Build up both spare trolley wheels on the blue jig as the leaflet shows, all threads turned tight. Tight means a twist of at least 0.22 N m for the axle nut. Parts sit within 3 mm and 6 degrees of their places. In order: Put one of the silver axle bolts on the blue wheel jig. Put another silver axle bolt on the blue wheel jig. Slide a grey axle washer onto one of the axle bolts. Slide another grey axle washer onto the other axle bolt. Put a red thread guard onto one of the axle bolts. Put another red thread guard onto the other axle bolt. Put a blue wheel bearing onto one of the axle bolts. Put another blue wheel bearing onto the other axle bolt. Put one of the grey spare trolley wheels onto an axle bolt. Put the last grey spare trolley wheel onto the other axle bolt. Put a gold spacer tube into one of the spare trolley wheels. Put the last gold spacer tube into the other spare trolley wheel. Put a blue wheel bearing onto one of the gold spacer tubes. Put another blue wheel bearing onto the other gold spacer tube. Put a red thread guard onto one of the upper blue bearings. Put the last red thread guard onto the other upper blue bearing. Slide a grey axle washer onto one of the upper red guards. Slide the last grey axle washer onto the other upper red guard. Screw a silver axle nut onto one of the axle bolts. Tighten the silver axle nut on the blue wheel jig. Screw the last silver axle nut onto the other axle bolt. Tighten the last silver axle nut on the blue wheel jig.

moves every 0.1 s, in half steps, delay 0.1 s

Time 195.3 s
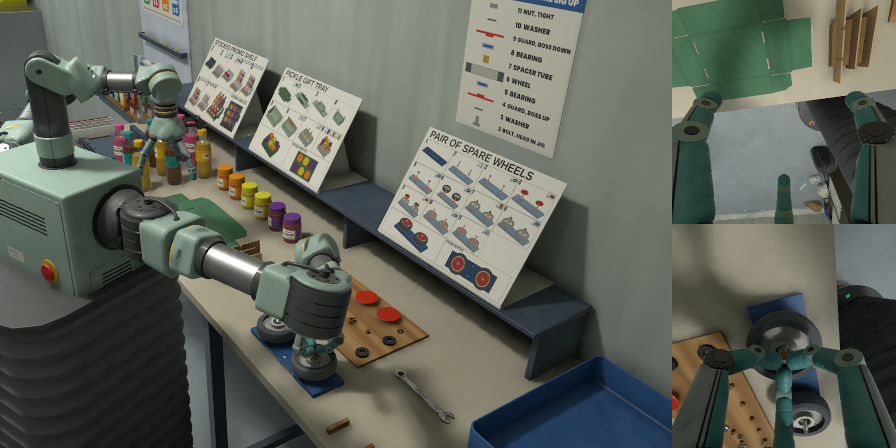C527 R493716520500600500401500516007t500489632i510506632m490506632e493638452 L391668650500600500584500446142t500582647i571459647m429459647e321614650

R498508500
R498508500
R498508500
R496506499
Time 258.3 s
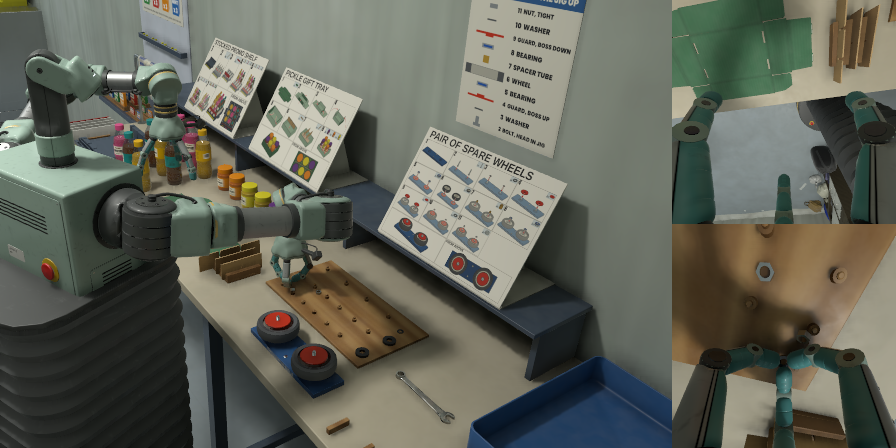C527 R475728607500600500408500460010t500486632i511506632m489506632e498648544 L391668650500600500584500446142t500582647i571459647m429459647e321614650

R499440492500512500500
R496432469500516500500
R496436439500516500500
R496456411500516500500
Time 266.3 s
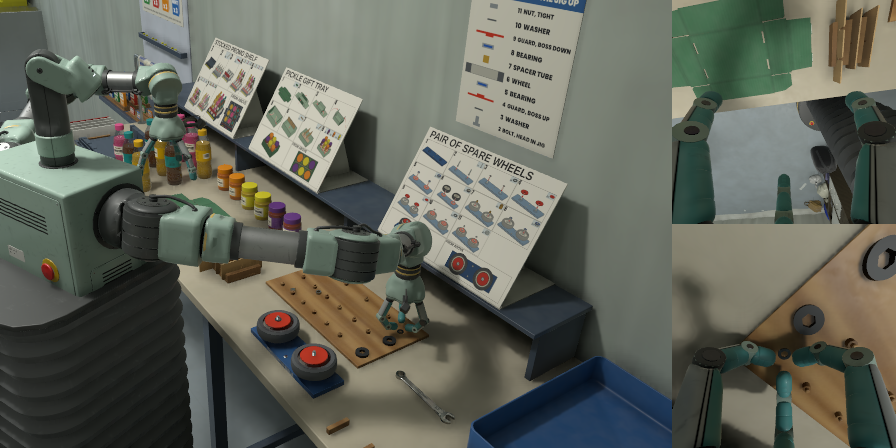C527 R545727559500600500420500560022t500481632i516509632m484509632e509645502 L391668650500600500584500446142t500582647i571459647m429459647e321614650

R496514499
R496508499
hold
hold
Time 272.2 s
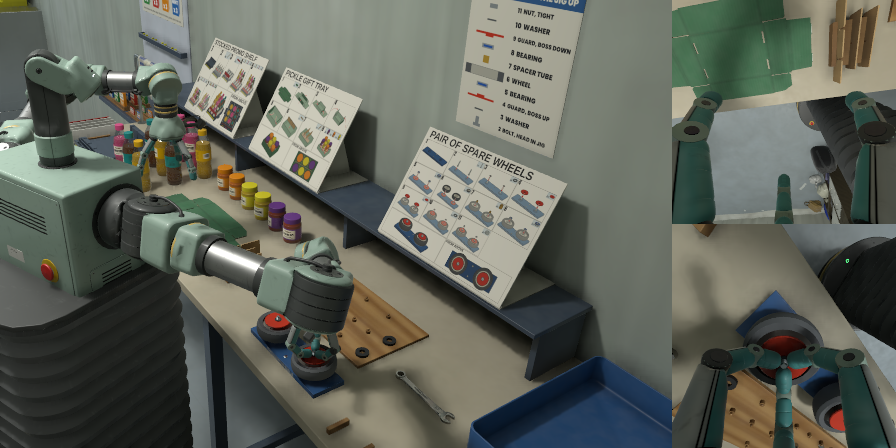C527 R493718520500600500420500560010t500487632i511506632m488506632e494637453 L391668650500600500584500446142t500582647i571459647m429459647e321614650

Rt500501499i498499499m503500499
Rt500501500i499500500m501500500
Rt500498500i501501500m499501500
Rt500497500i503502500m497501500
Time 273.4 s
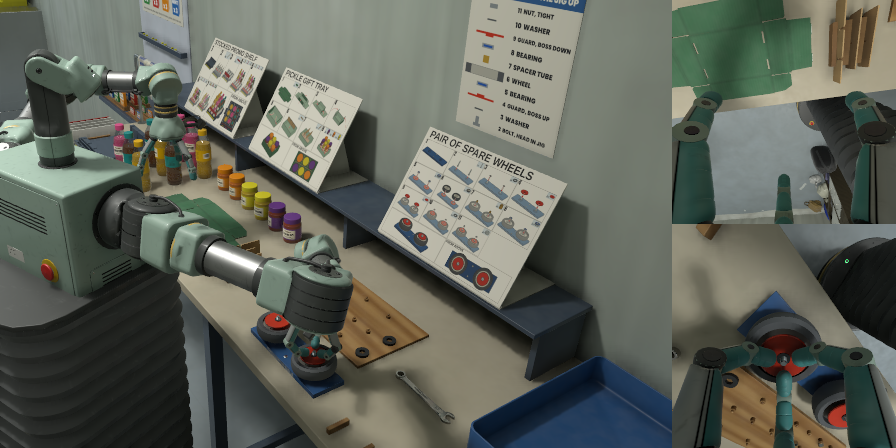C527 R493715520500600500420500560020t500482632i516509633m484509632e494636452 L391668650500600500584500446142t500582647i571459647m429459647e321614650

R499474566500520500500
R500484595500522500500
R499492615500522500500e557512620
R500496623500524500500e551508630
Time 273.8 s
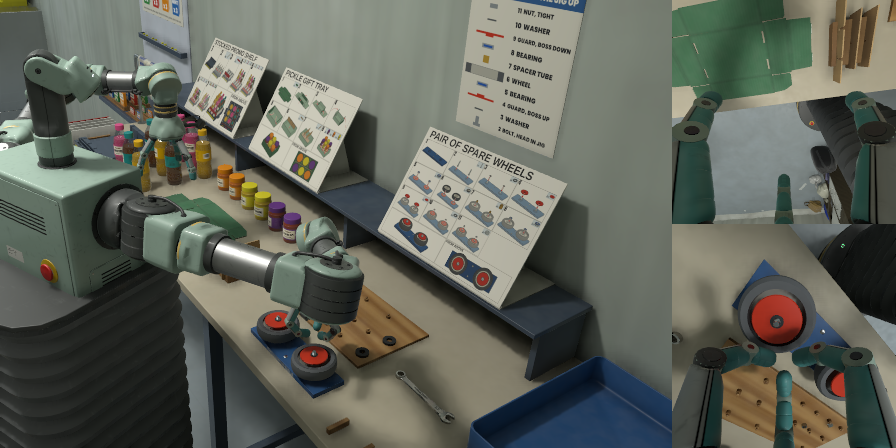C527 R493712532500600500427500569020t500482632i516509633m484509632e499638461 L391667650500600500584500446142t500582647i571459647m429459647e321614650

R500496623500524498500e543502633
R498496621500524498500e532510627
R498496621502522498500e521512628
R498496621502522500500e514510627
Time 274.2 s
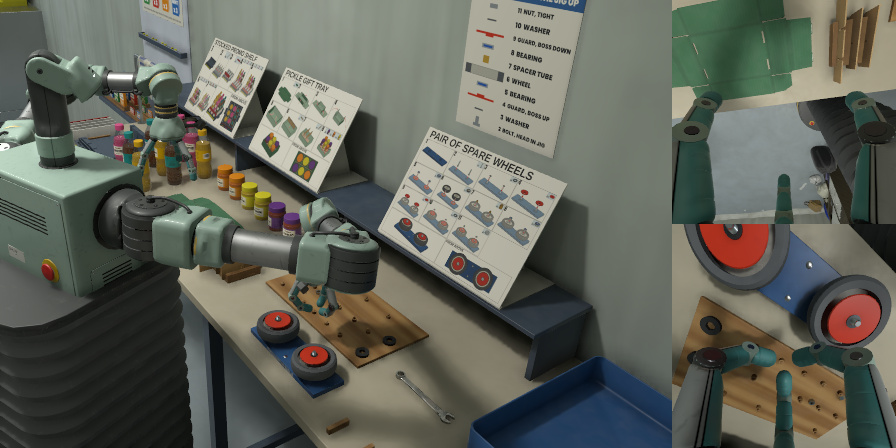C527 R494711555500600499439501579020t500482632i516509633m484509632e507639484 L391668650500600500584500446142t500582647i571459647m429459647e321614650

R500498621502522500500
R500498623500524500500
R500502621500524500500
R499514617500524500500
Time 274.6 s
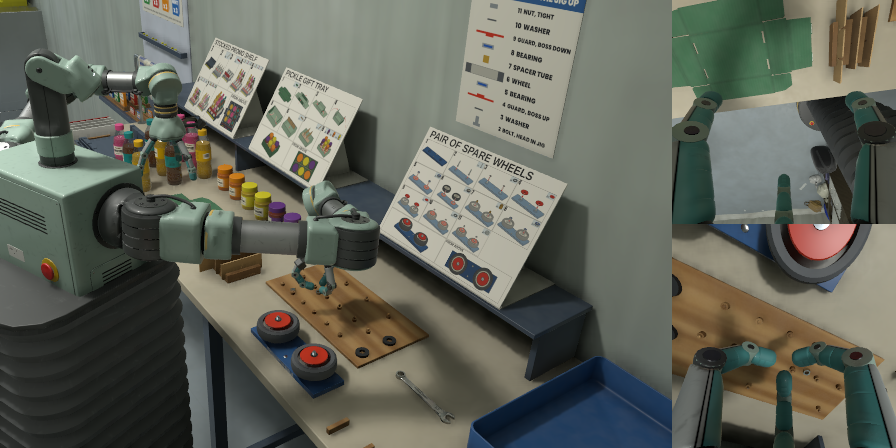C527 R495712577500600500451500587020t500482632i516509633m484509632e509641506 L391668650500600500584500446142t500582647i571459647m429459647e321614650

R499530601502522498500
R498546576502522498500
R498550548502520498500
R499540526502518498500
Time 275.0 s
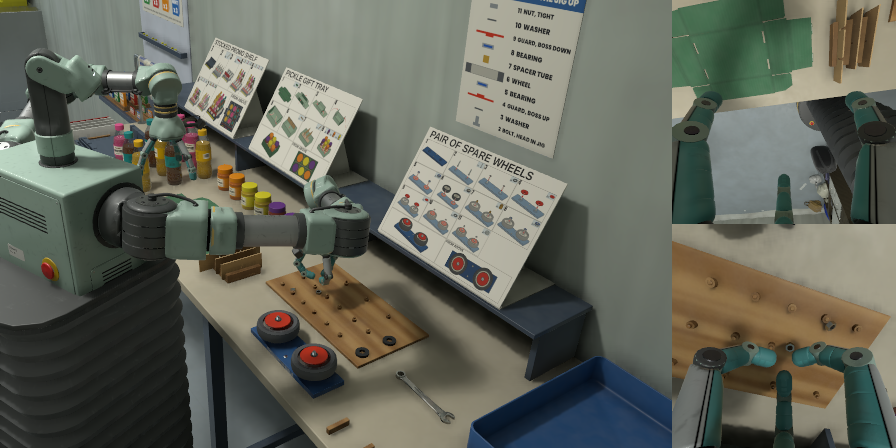C527 R495718595500600499464500593020t500482632i516509633m484509633e506645525 L391668651500600500584500446142t500582647i571459647m429459647e321613650

R498524512502514498500
R499510504
hold
hold
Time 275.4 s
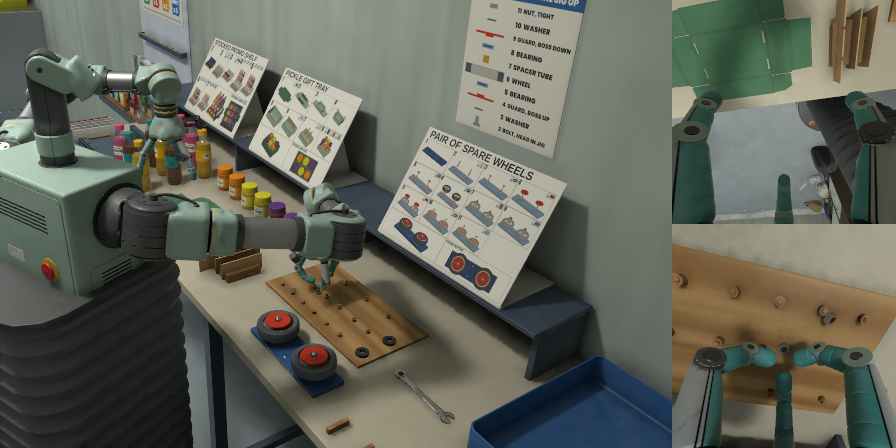C527 R495723598500600500471500596020t500482632i516509633m484509633e504649529 L391668650500600500584500446142t500582647i571459647m429459647e321613650

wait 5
R499504496
R499512496500500502500
R499520496
R498520498
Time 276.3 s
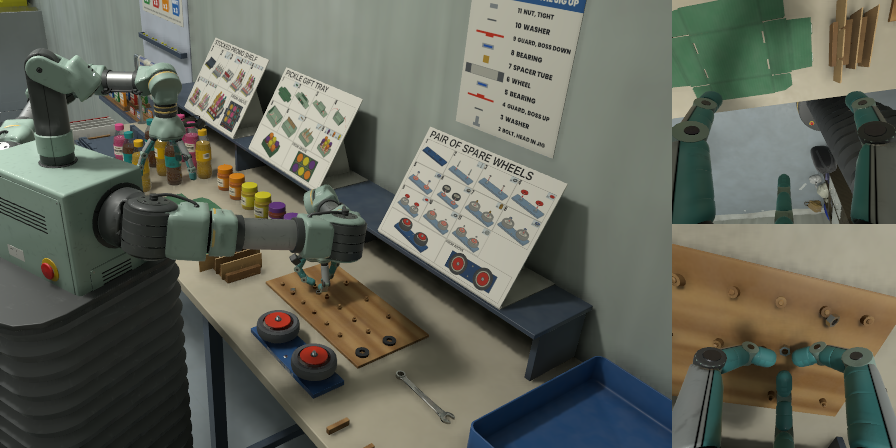C527 R495724597500600500471500596020t500482632i516509633m484509633e504650528 L391668650500600500584500446142t500582647i571459647m429459647e321613650

R498520498
R498518500
R498514500
R498508498
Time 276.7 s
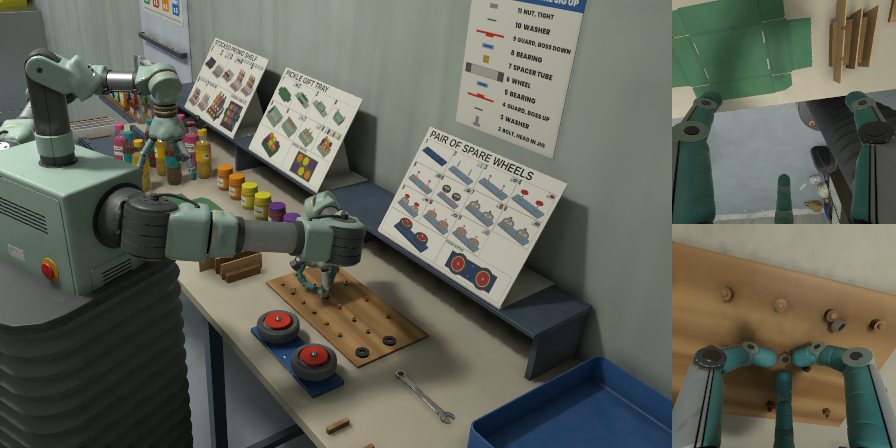C527 R495728597499600500471500596020t500482632i516509633m484509633e504653529 L391668650500600500584500446142t500582647i571459647m429459647e321613650

hold
hold
R498498498
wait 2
Rt500505500i496497500m504497500
hold
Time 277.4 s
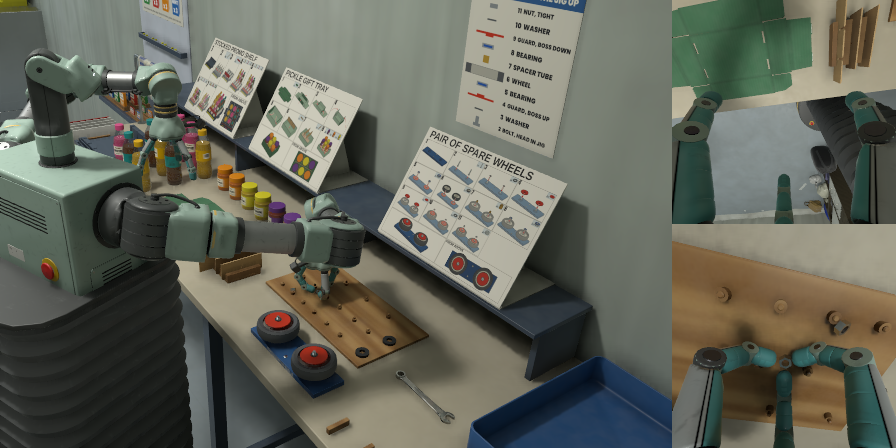C527 R495730597499600500471500596020t500482632i516509633m484509633e503653529 L391668650500600500584500446142t500582647i571459647m429459647e321613650

Rt500505500i496498500m504497500
Rt500504500i495498500m504498500
Rt500504500i495498500m505498500
Rt500500499i499499499m501500499
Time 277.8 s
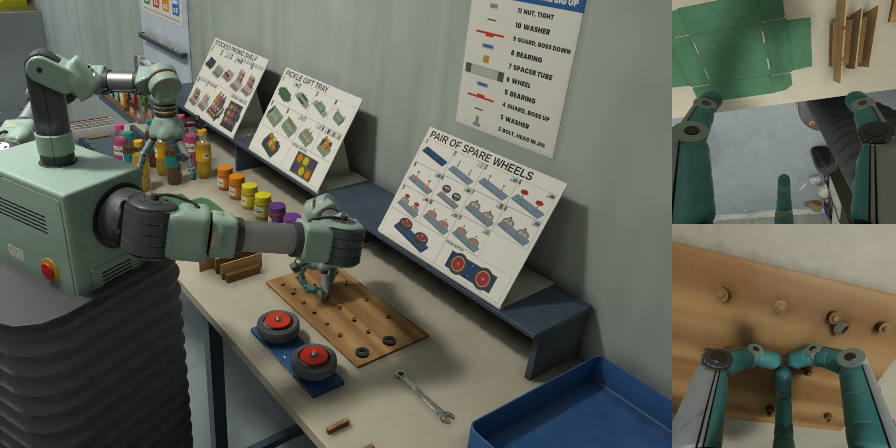C527 R495729597499600500471500596010t500488632i512507633m488506633e503653529 L391668650500600500584500446142t500582647i571459647m429459647e321613650

Rt500501498i496498496m504498496
Rt500502497i495498495m505497495
R498496500
R498488500t500503498i495498496
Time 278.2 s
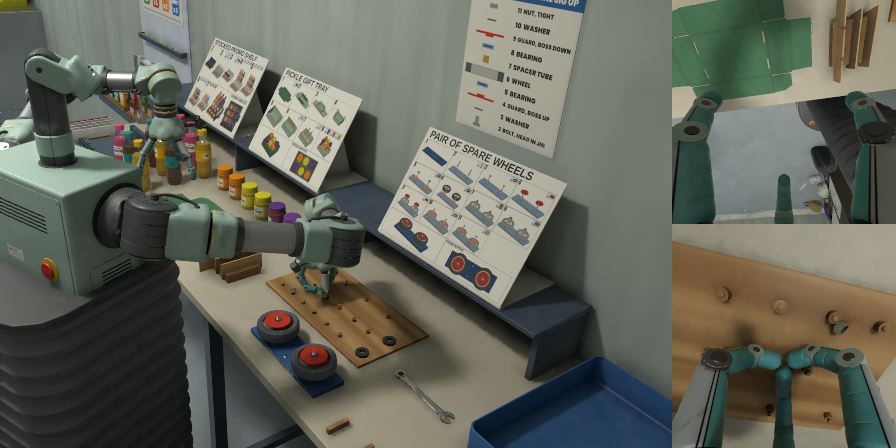C527 R495729597499600500471500596009t500488632i511506632m489506632e503653529 L391668650500600500584500446142t500582647i571459647m429459647e321613650

R498476500t500504498i494497496m506497496
R498466498
R498458498500476500500
R498454498500436500500
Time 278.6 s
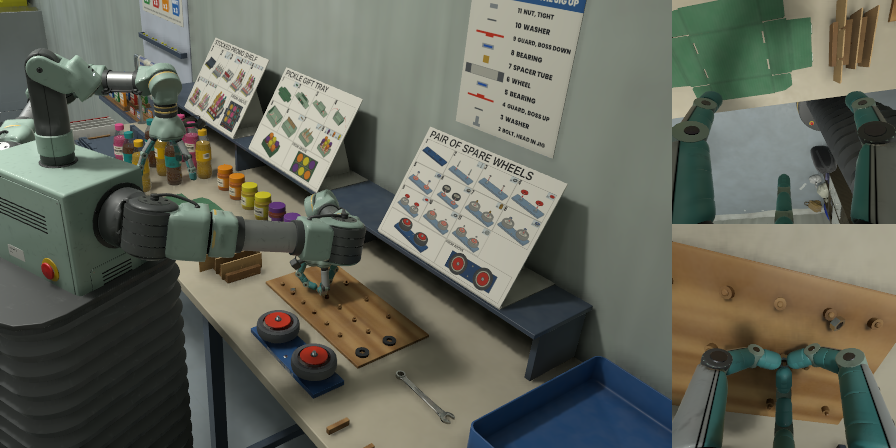C527 R495726597499600500471500596009t500488632i511506632m489506632e504652529 L391668650500600500584500446142t500582647i571459647m429459647e321613650

R499452496500400500500
R495452491500382500500
R492456485500378500500e506448497
R487462476500378500500
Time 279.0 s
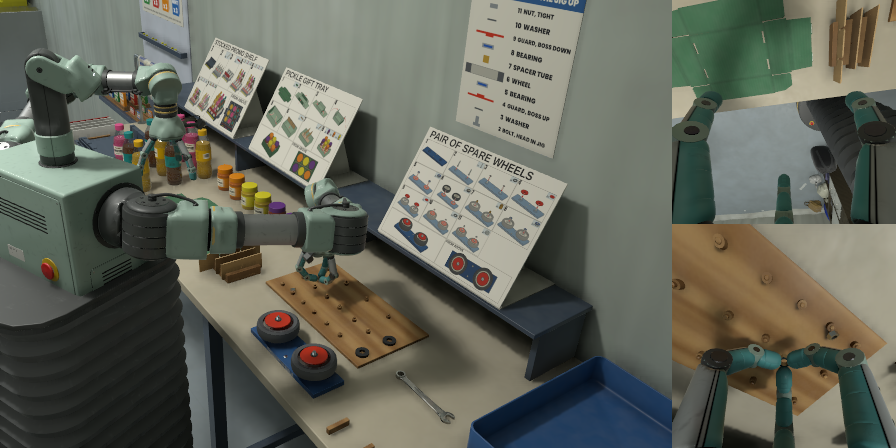C527 R495719597499600500428500569009t500488632i512506632m489506632e505645528 L391668650500600500584500446142t500582647i571459647m429459647e321613650

R484472468500378500500
R481478463500378500500
R479486459500378500500
R479494457500378500500m505495496
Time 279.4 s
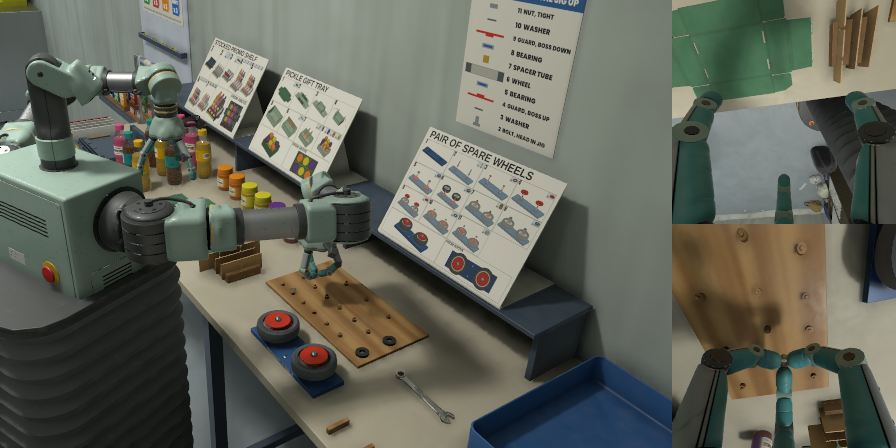C527 R492713592500600500400500499009t500488632i512506632m489506632e506637525 L391667650500600500584500446142t500582647i571459647m429459647e321614650

R479498457500378500500
R479498459500378500500
R477498459500378500500
R477496459500378500500e502476482
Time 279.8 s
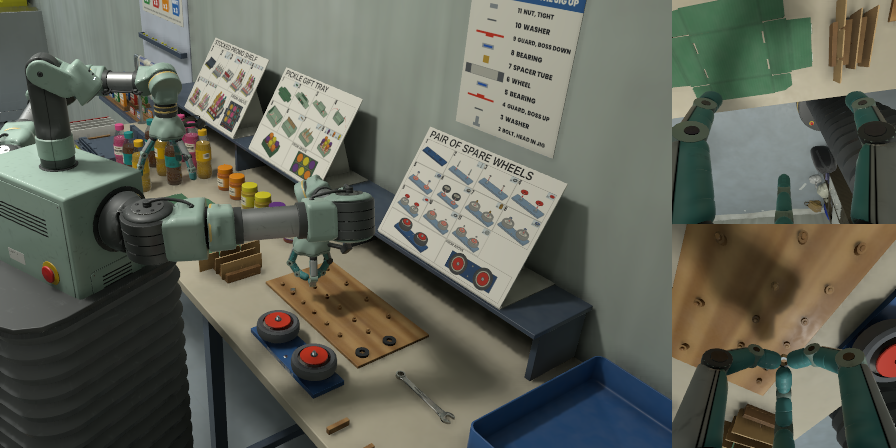C527 R489713585500600500428500430009t500488632i511506632m489506632e508634519 L391668650500600500584500446142t500582647i571459647m429459647e321614650

R477498457500378502500
R479496459500378502500
R479500457500378500500
R479498457500378500500
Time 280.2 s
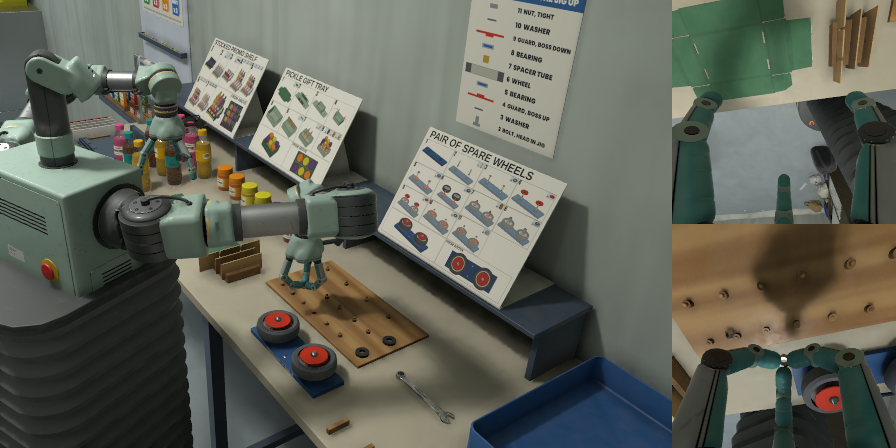C527 R485713577499600500497500400009t500487632i511506632m489506632e508630515 L391668650500600500584500446142t500582647i571459647m429459647e321614650

R479498459500378500500
R479498459500378500500e500478484
R477498459500378500500
R477498457500378502500e501494478
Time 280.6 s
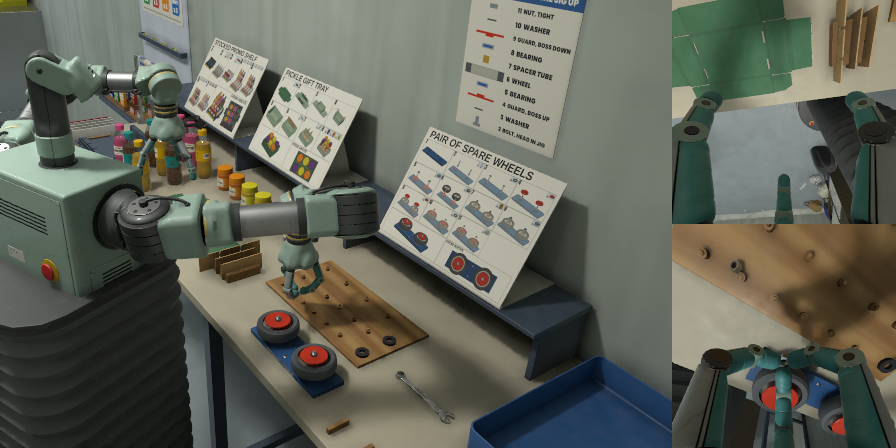C527 R482713570500600500567500426009t500487632i511506632m489506632e508627510 L391668650500600500584500446142t500582647i571459647m429459647e321614650

R477498457500378502500e501500476
R479498457500378502500e502510472
R479496459500378500500e501514474
R479498459500378500500e502516472
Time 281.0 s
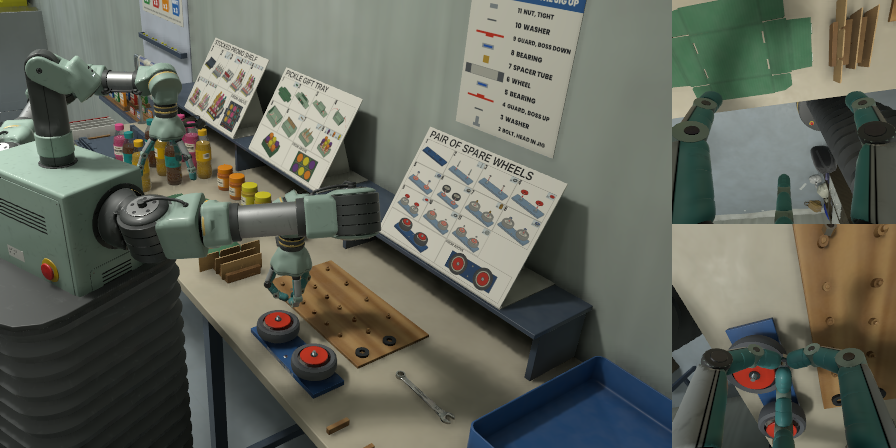C527 R478713562499600500600501494009t500487632i511506632m489506632e509626505 L391668650500600500584500446142t500582647i571459647m429459647e321614650

R477498459500378500500e501508474
R477498457500378500500e499510474
R479498461500388500500e502512470
R482498467500404500500e501512476
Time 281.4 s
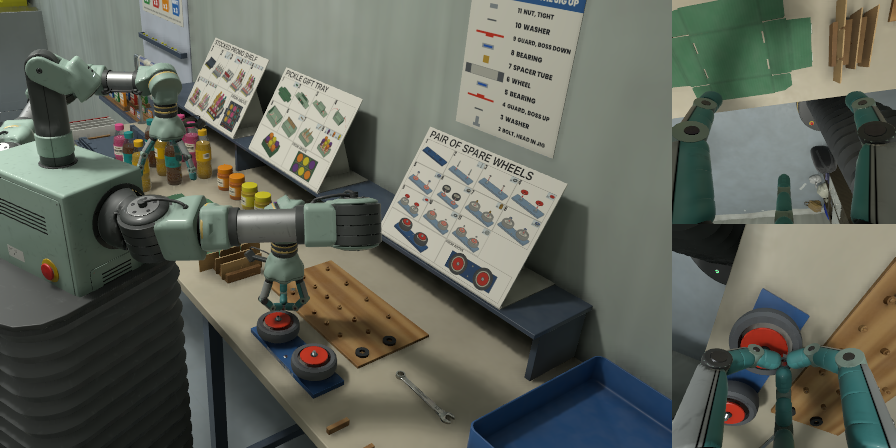C527 R474713555500600500576500565009t500487632i511506632m489506632e509628499 L391668650500600500584500446142t500582647i571459647m429459647e321614650

R489498478500432500500
R494498487500462500500
hold
hold
